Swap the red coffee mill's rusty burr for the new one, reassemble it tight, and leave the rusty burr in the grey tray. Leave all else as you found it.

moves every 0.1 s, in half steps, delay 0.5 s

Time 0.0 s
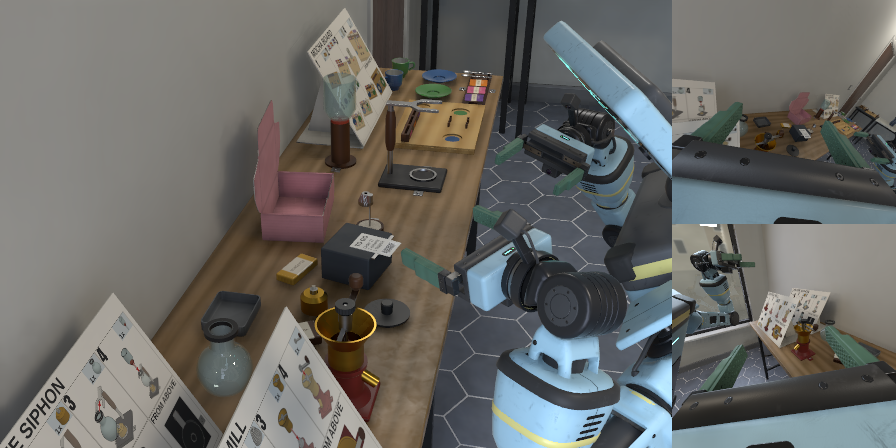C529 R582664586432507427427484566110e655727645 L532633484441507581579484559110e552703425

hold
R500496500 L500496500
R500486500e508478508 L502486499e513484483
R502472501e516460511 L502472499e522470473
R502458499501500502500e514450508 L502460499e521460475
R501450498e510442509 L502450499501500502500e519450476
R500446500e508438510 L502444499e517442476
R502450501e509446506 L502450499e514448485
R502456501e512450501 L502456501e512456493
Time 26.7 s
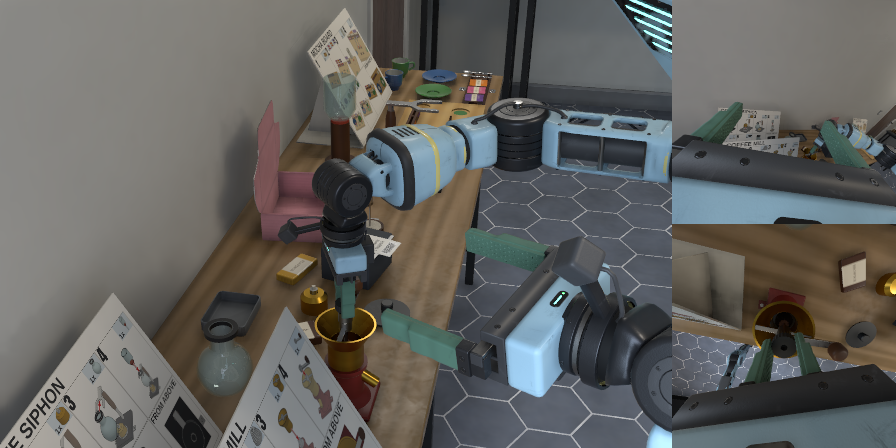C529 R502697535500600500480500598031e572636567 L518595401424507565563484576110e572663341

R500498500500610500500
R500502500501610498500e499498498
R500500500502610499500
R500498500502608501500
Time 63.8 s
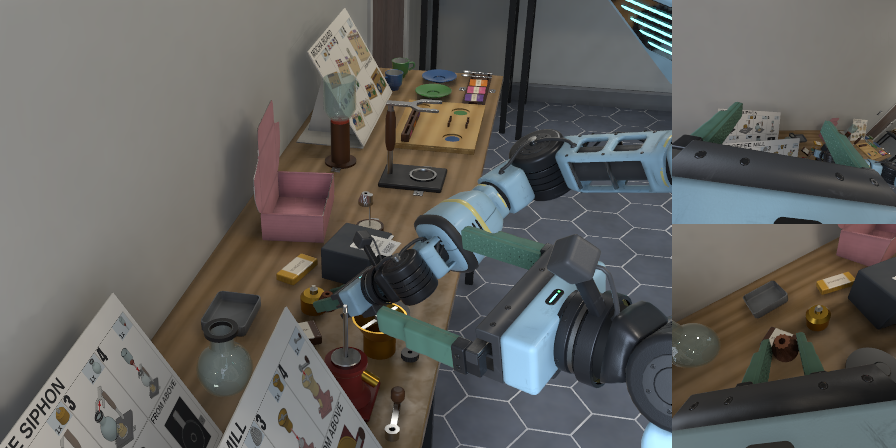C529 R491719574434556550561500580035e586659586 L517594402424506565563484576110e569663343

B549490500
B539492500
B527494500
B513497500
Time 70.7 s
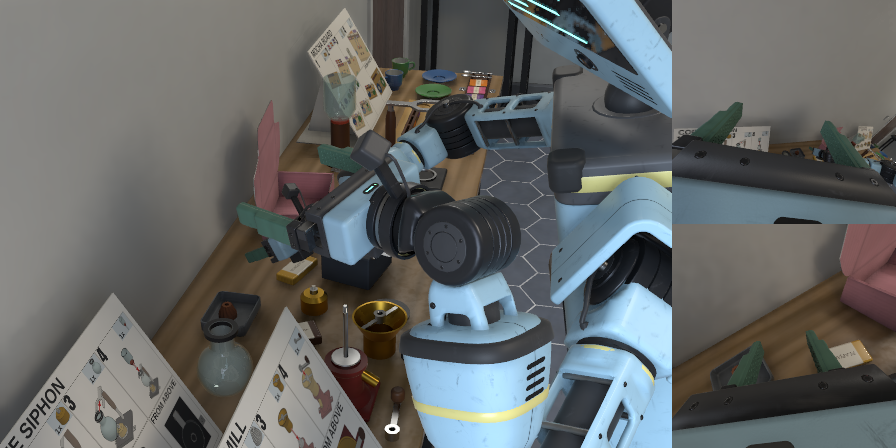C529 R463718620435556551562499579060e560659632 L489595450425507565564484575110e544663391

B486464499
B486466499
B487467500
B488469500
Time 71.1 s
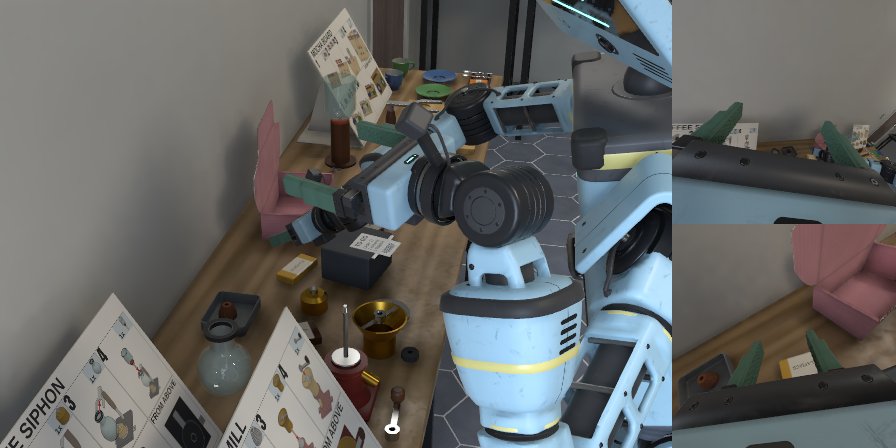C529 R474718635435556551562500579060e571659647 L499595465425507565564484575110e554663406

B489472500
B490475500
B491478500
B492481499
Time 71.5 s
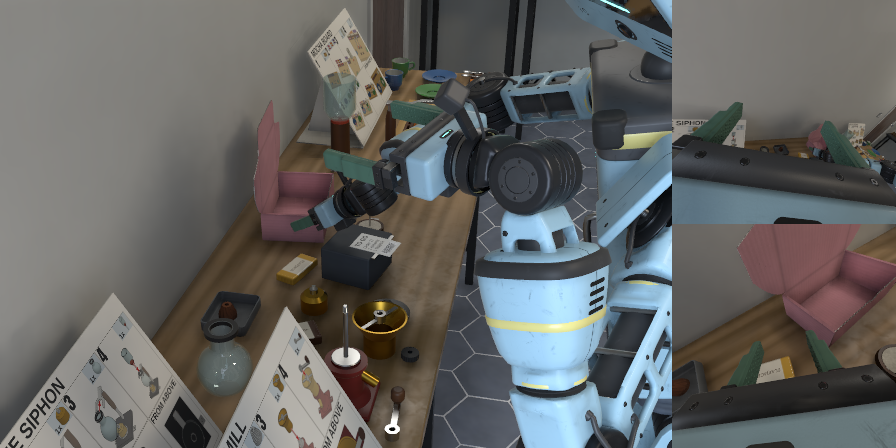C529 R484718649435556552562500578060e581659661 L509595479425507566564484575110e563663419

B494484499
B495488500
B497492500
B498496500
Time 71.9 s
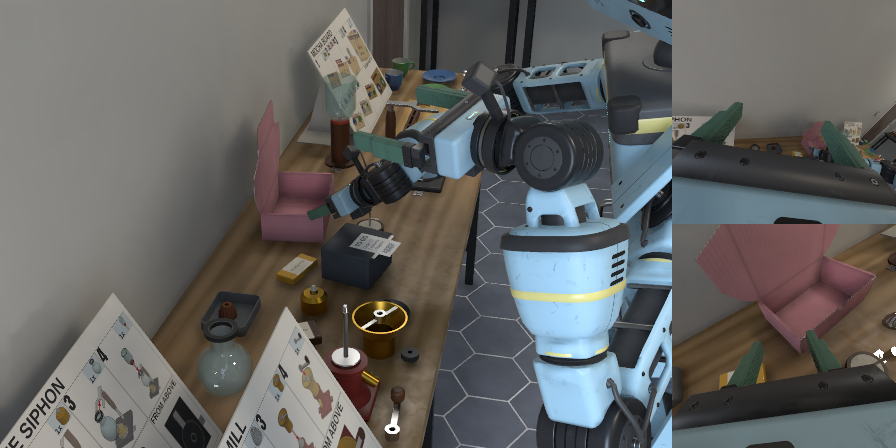C529 R491718659435556551562500578060e587659669 L516595489425507566564484575110e569663427

hold
hold
hold
hold
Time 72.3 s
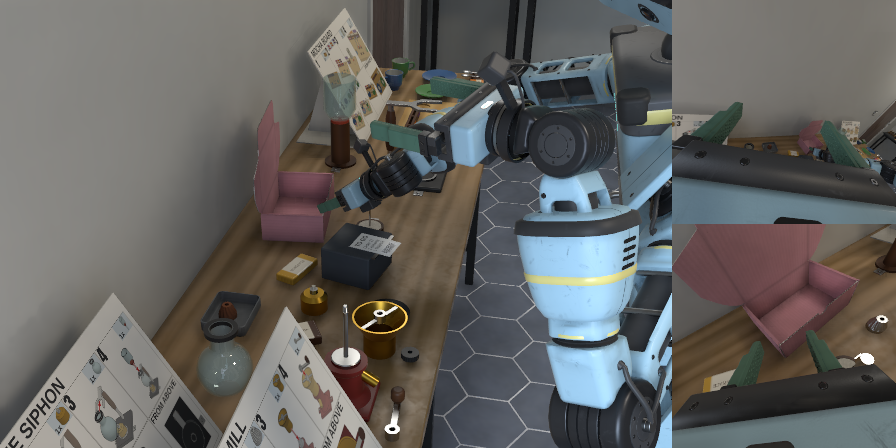C529 R496718666435556552562500578060e592659675 L520595495425507566564484575110e574663434

hold
hold
hold
R511488520500496500500
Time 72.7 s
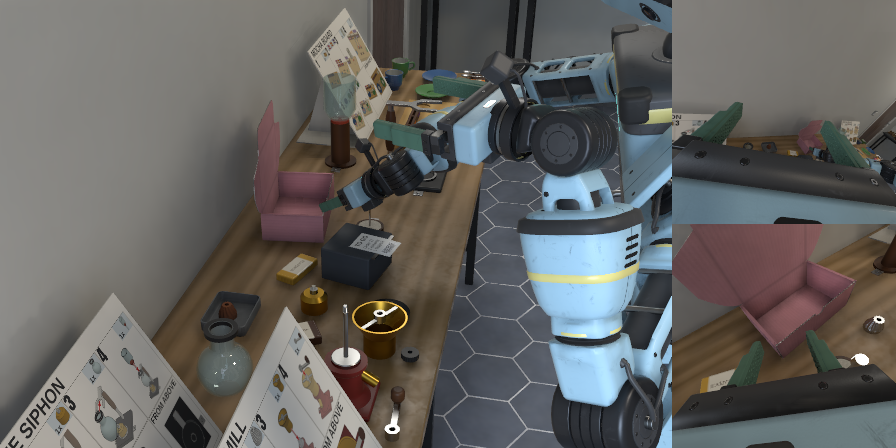C529 R496718666435556552562500578060e592659676 L521595495425507566564484575110e574663434

R524472542500492500500
R532456556500490500500
R537452562500490500500
R541460569500488500500
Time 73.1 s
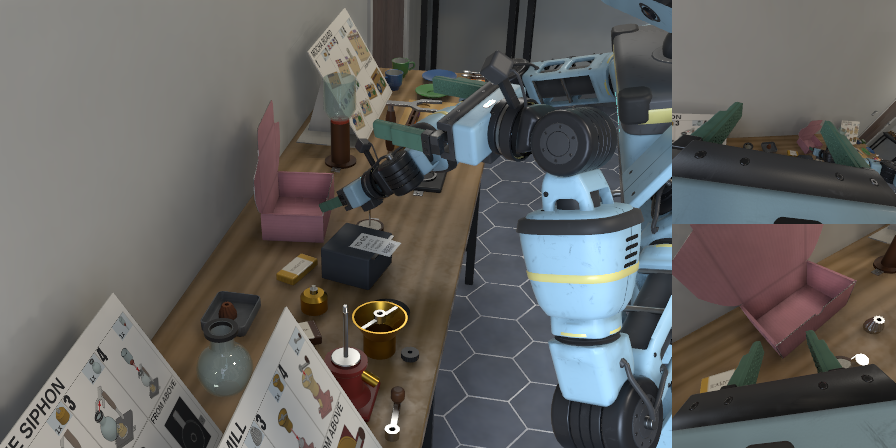C529 R496718666435556552562500578060e592659676 L521595496425507566564484575110e574663435

R547478573500488500500
R548502575500488500500
R546526575500488500500
R541544569500488500500
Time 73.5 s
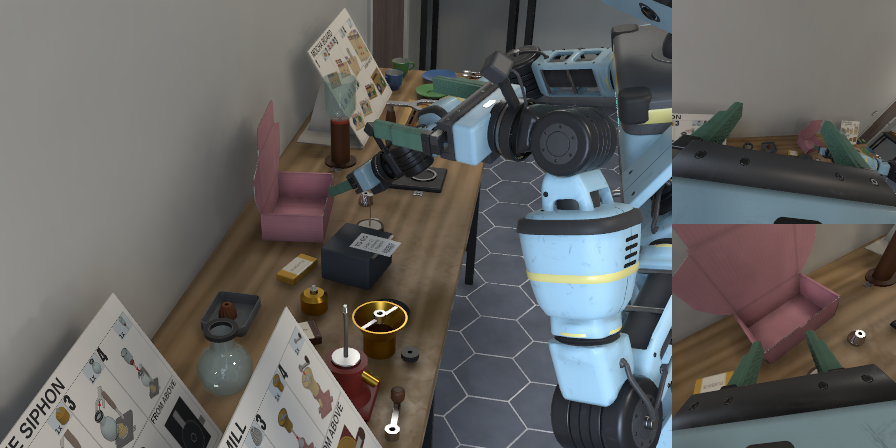C529 R503710677432556547557499582060e603652687 L521595496425507566564484575110e574663435

R538554564500488500500
R535562561500488500500
R530564556500488500500
R518556542500490500500
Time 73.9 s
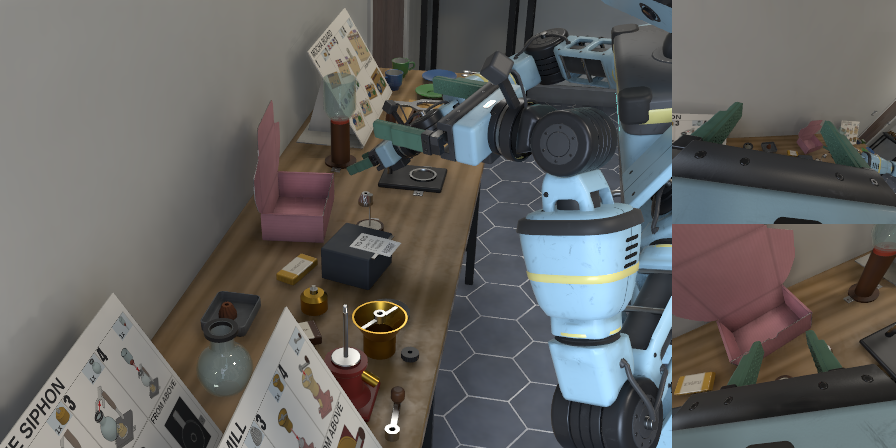C529 R513710693428556541549499587060e619649697 L521595496425507566564484575110e574663435

R503544528500494500500
R497526512
hold
R500500500500500500500
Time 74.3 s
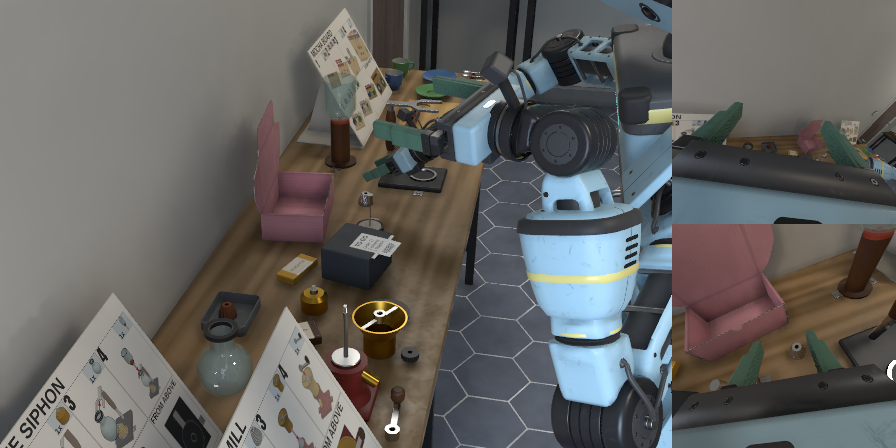C529 R521723707424556534541500591060e627652699 L521595496425507566564484575110e574663435

hold
hold
hold
hold
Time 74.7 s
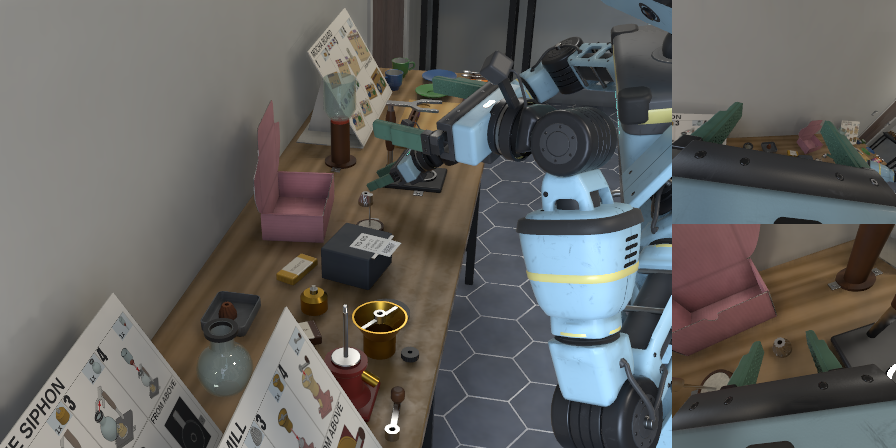C529 R521729711423556532538500593060e627655698 L521595496425507566564484575110e574663435

R490516497
R480532497
R476542496
R475542499
R483538502
R489528503
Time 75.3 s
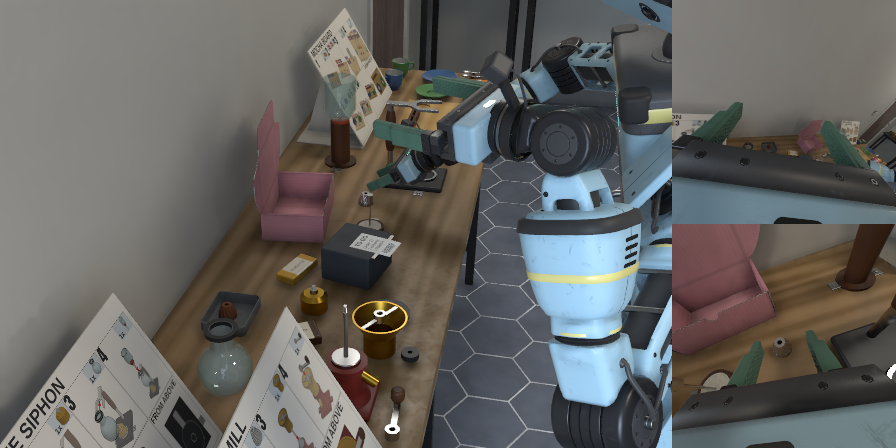C529 R521730711423556532538500593060e626656697 L521595496425507566564484575110e574663435

R495514503
R498504499
hold
R500500500500500500460
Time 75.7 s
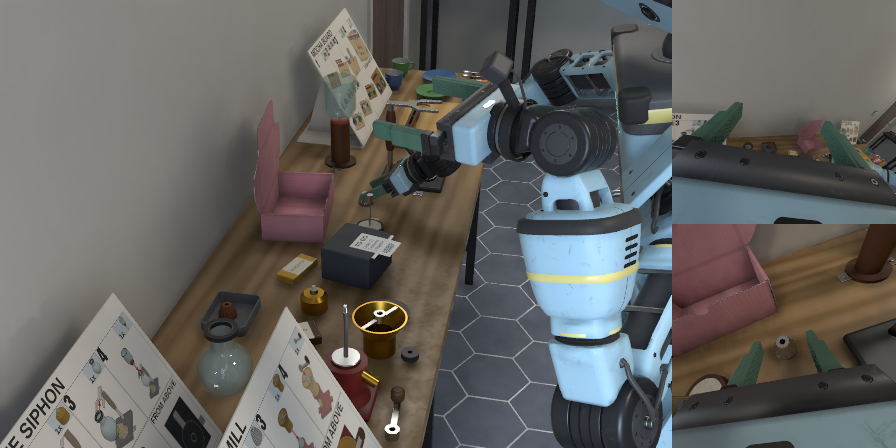C529 R515739710423556531538500593060e620663693 L521595496425507566564484575110e574663435

R502500501500500500460
R502500501500500500460
R500500500500500500460
R500500500500500500490
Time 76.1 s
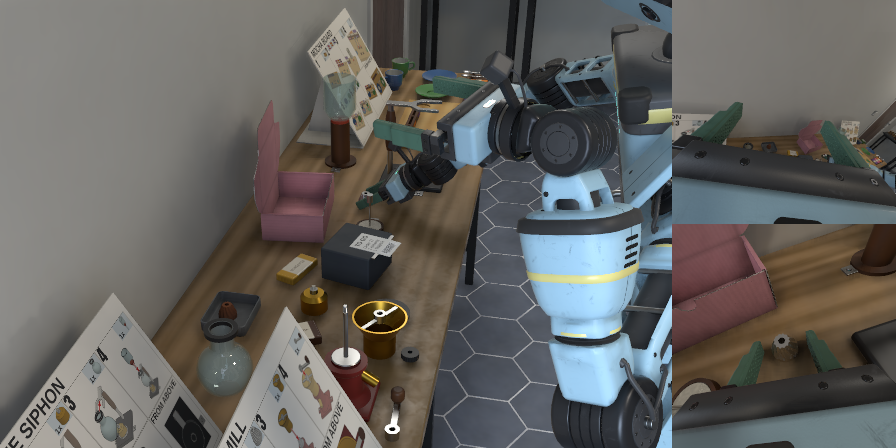C529 R514741710423556531538500593060e619665692 L521595496425507566564484575110e574663435

R500500500500500500490
R500500500500500500490
hold
hold
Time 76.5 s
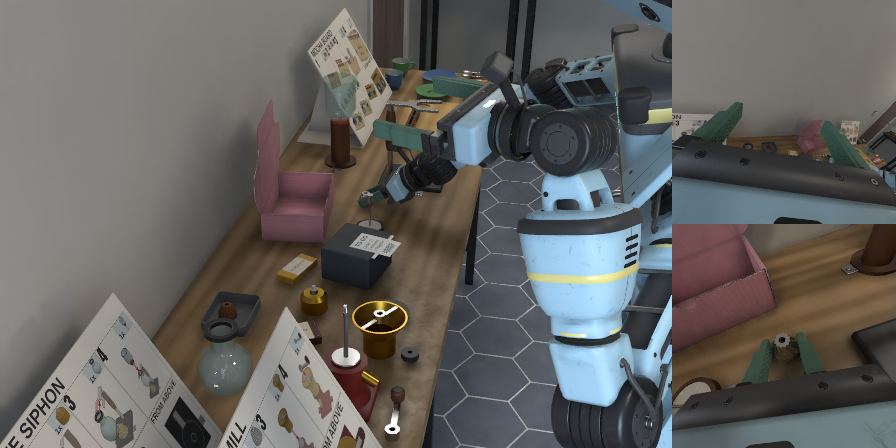C529 R515741710423556531538500593035e619665692 L521595496425507566564484575110e574663435

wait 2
R500482500
R499462498
R495440488e501452519
R493428473500502500500
R490422460
R490428445
R486432436500502500500
R486438430
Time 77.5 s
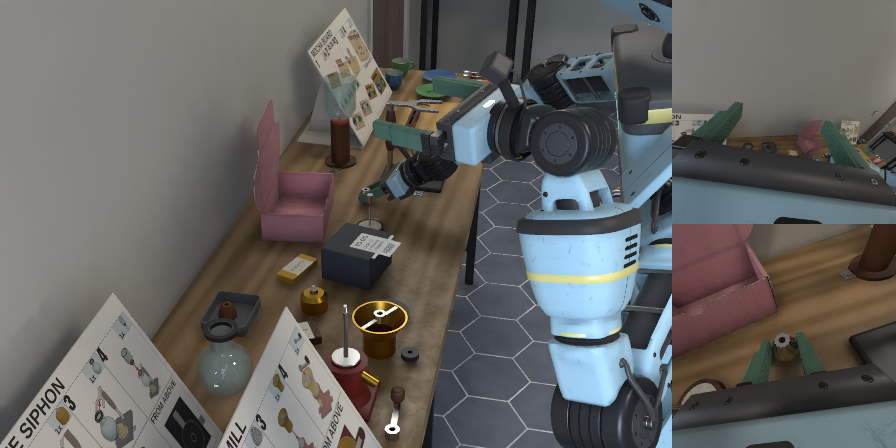C529 R514737710423556532538500593035e620662693 L521595496425507566564484575110e574663435

R484444423500502500500
R482448421500502500500
R482448421500502500500
R485448425500502500500
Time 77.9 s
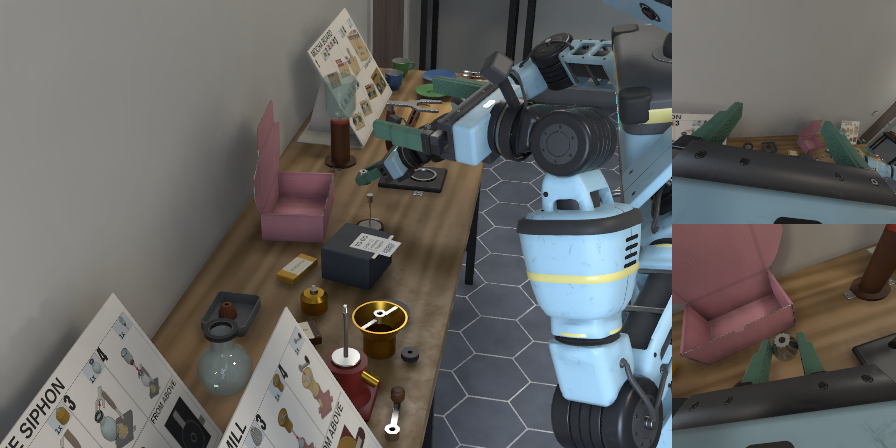C529 R513719700424556533539500592035e620650697 L521595496425507566564484575110e574663435

R488456439500502500500
R491464458
R496480478
hold
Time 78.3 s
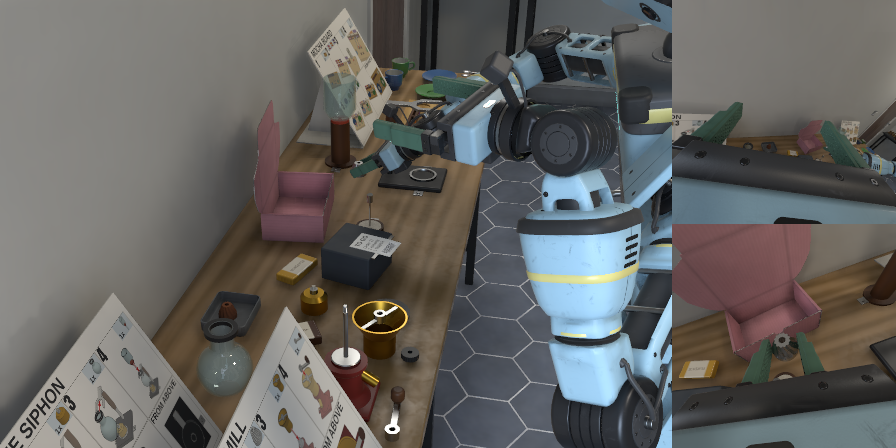C529 R510709685424556534540499591035e616647696 L521595496425507566564484575110e574663435

hold
hold
hold
B500502500
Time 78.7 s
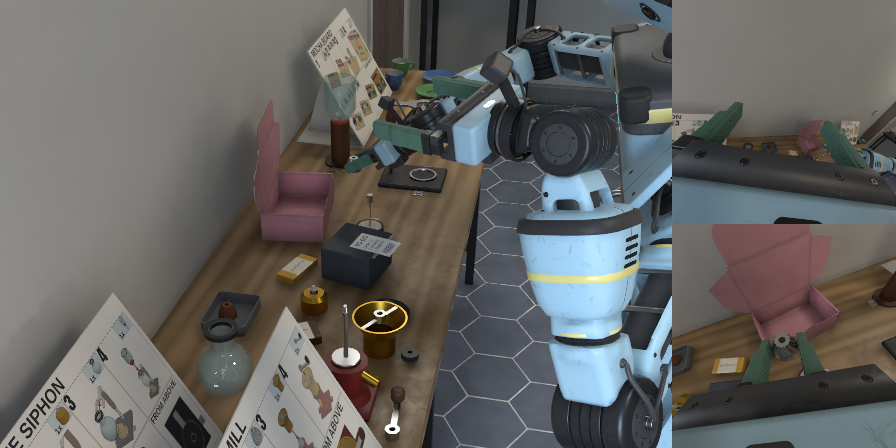C529 R507698671425556535542499591035e610645693 L521595496425507566564484575110e574663435

B499505500
B498509500
B497512500
B497515500
B496519500
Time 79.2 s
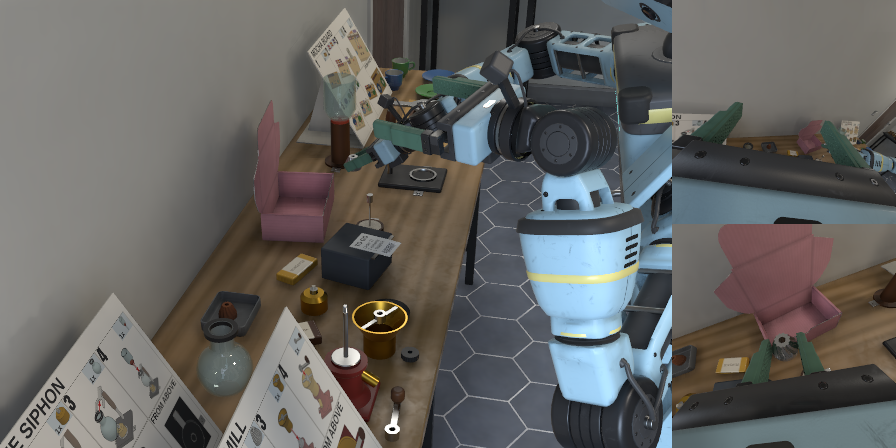C529 R507698671425556535542499591035e610645693 L521595496425507566564484575110e574663435

B496522500
B495524500
B494527500
B494529500
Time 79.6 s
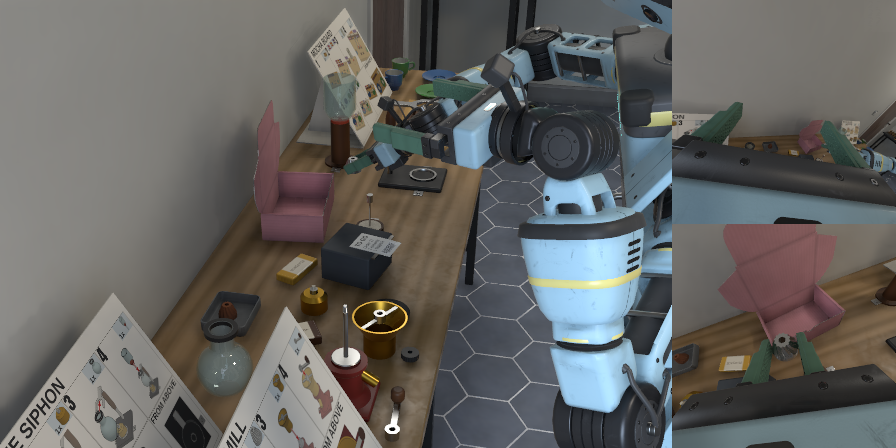C529 R507698667425556535542499591035e609645688 L521595491425507566564484575110e574663429

B494531500
B493533500
B493535500
B493537501
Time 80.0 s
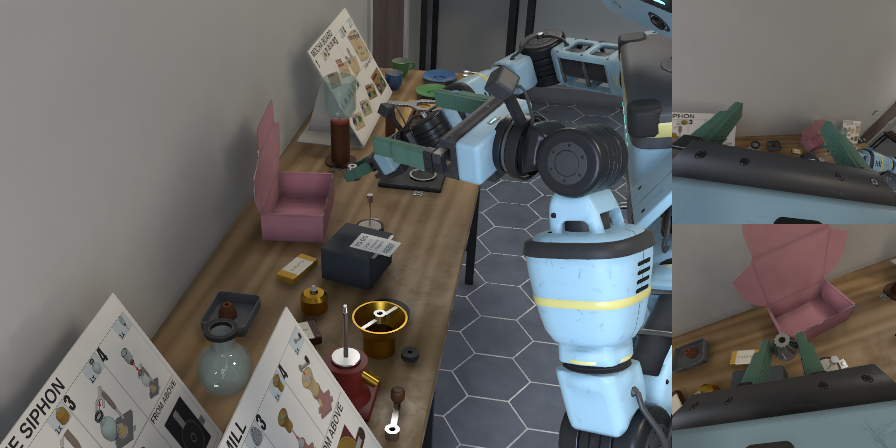C529 R506698657425556535542499591035e609645677 L520595481425507566564484575110e574663418

B492538501
B492538500
B492538500
B492538500
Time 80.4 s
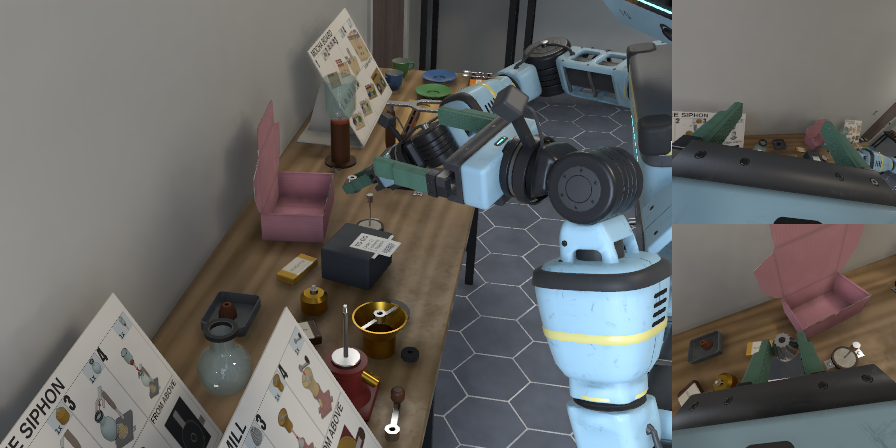C529 R506698642425556535542499591035e608645662 L520595467425507566564484575110e573663403

B492537500
B493537500
B493536500
B493535500
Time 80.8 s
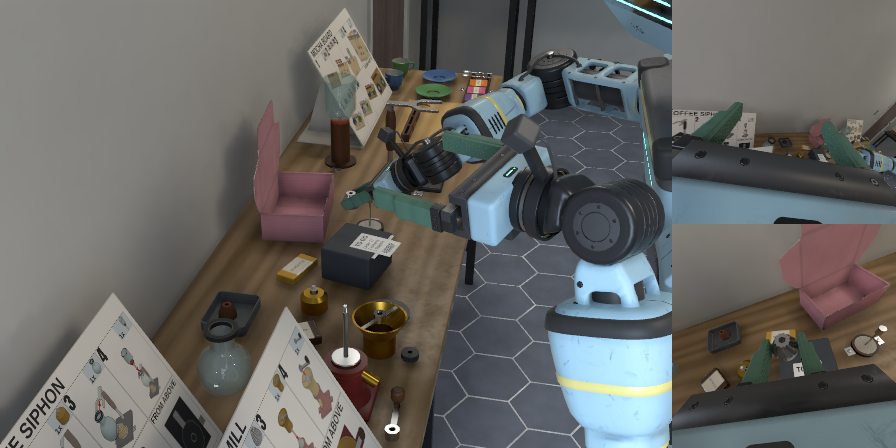C529 R505698625425556535541499591035e607645645 L519595449425507566564484575110e572663386

B493533500
B493531500
B494529500
B495527500
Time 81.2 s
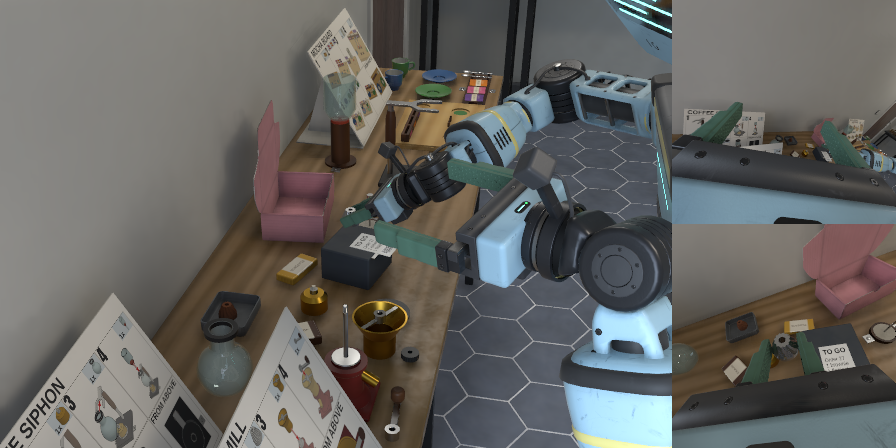C529 R504698610425556535541499591035e607645632 L519595434425507566564484575110e572663373

B495524500
B495522501
B496519501
B497515500
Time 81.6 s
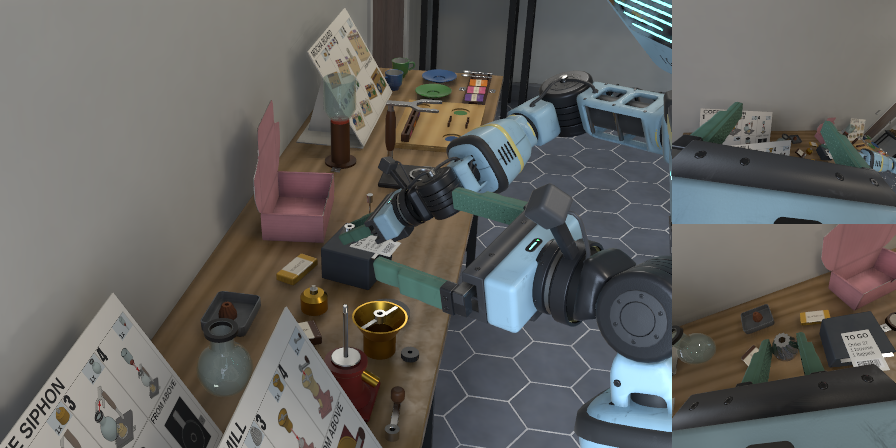C529 R504698594425556535541499591035e606645617 L518595419425507566564484575110e571663358

B498511500
B498508500
B499505500
hold
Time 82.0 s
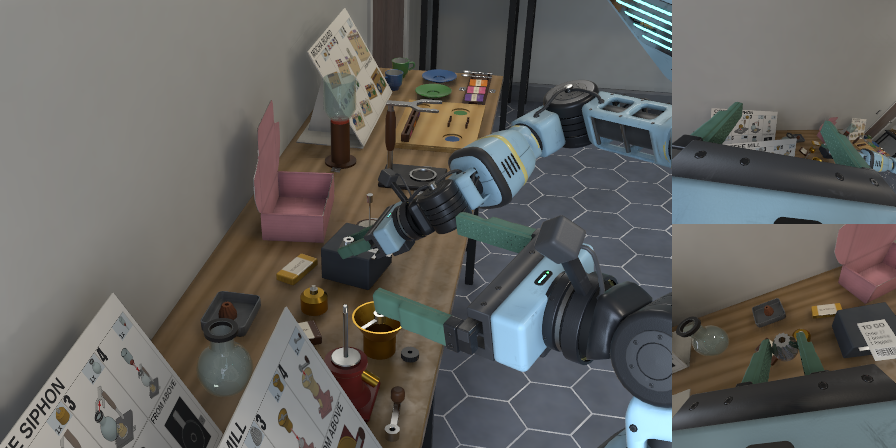C529 R503698582425556535541499591035e606645604 L518595406425507565564484575110e571663345

hold
hold
R493492471500494500500
R488480439500488500500
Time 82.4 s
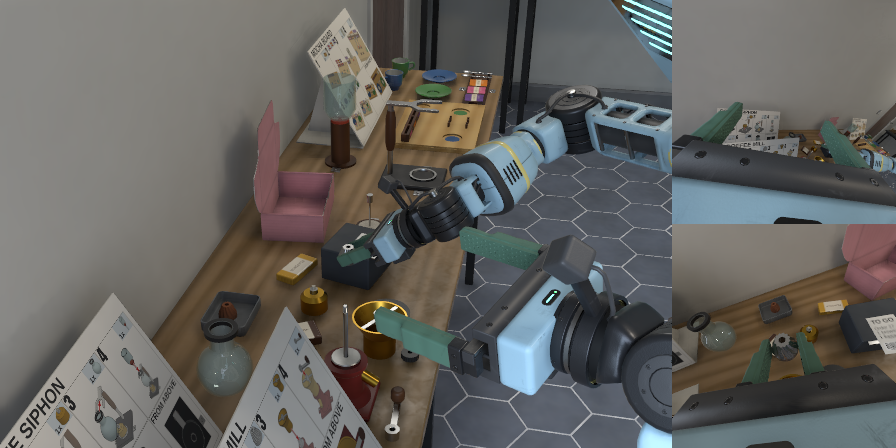C529 R503698577425556535541499591035e605645600 L517595402425507565564484575110e571663341

R483468419500486500500
R479464409500484500500
R480462405500482500500
R480462407500482500500
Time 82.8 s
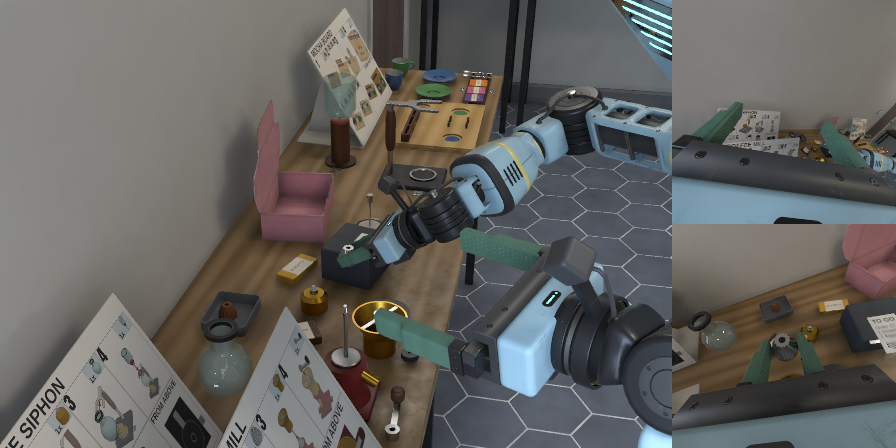C529 R503698577425556534541499591035e605645599 L517595402425507565564484575110e571663341

R482470408500482500500
R484484415498484499500e459490468
R487506441500488500500
R492524467500490500500
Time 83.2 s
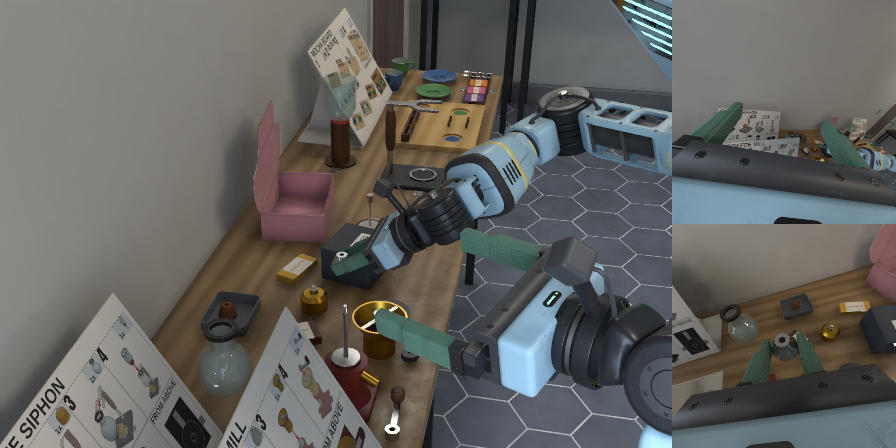C529 R499692561422556526531499595035e599644596 L517595402425507565564484575110e571663341

R497518487
R499506496
hold
hold
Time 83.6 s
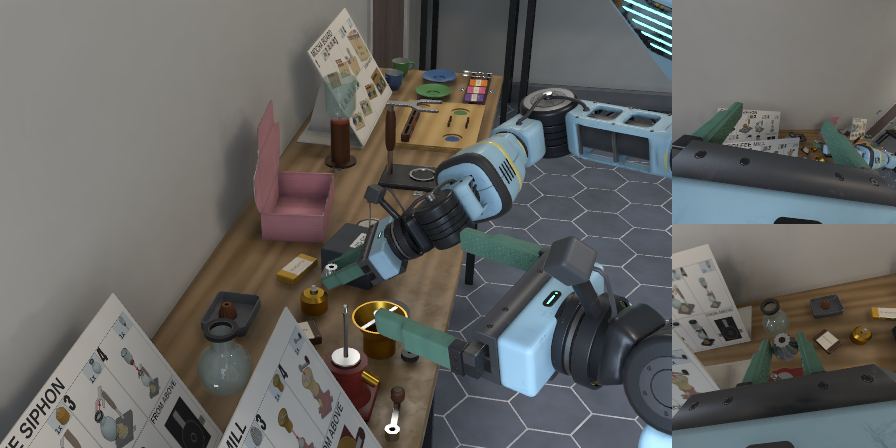C529 R495686539419556515518499598035e588642588 L517595402425507565564484575110e571663341

hold
hold
hold
R515500498
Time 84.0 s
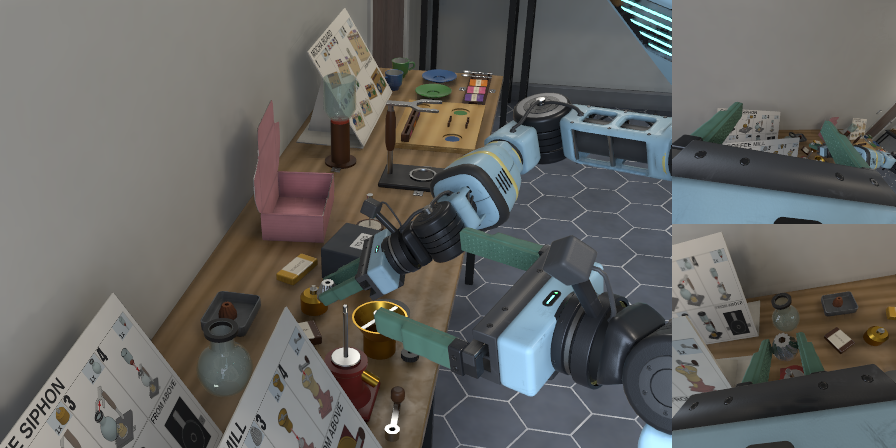C529 R494689536418556512514499599035e588643587 L517595402425507565564484575110e571663341

R526500495
R531504494
R529508493
R518514496
R507518498
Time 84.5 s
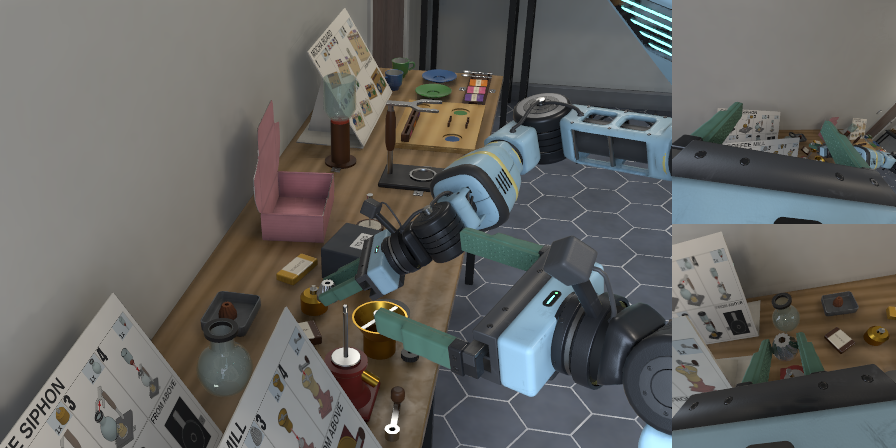C529 R494689536418556512514499599035e588643587 L517595402425507565564484575110e571663341

R502516499
R500512500
R500508500
hold
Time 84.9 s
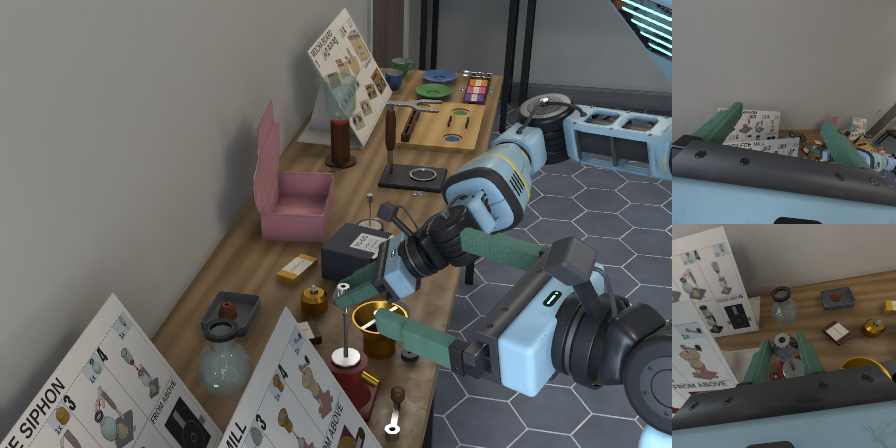C529 R501691535418556512514499599035e590644589 L517595402425507565564484575110e571663341

hold
R502518501
R501536502
R501550502
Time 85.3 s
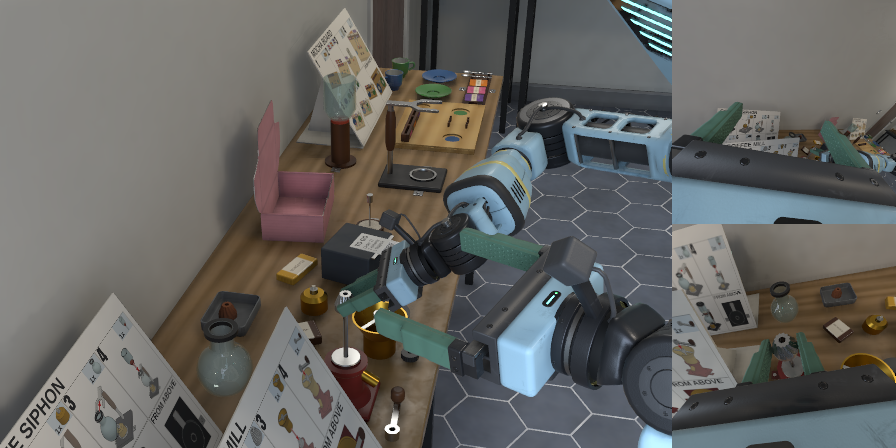C529 R501694535418556512514499599035e590646589 L517595402425507565564484575110e571663341

R501554502
R502558501
R502556501
R504552501
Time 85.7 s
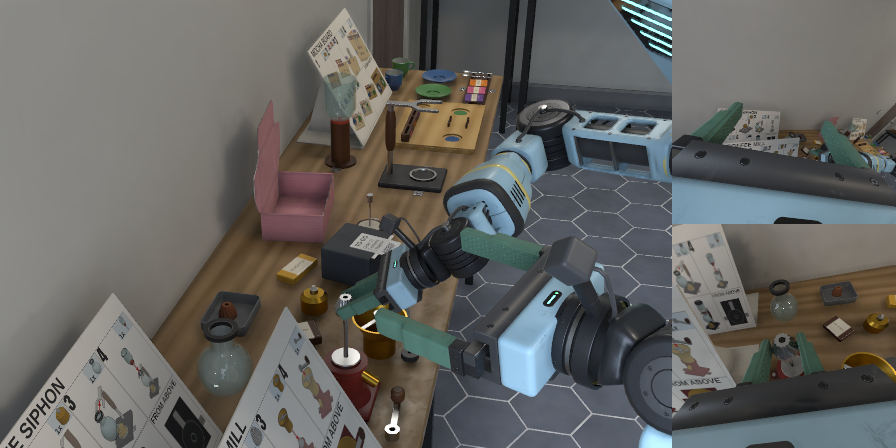C529 R501698535418556512514499599035e590648588 L517595402425507565564484575110e571663341

R504546501
R503534503
R503522503
hold
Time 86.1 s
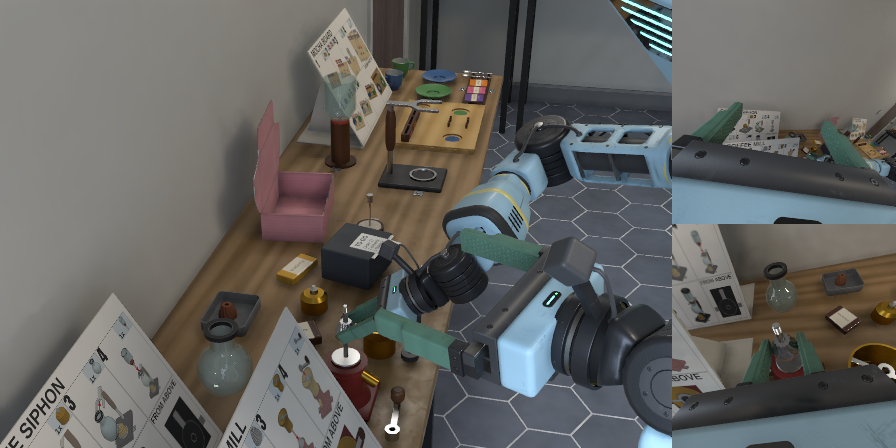C529 R501710535418556512514499599035e591655586 L517595402425507565564484575110e571663341

hold
hold
R504504501501500498513
hold
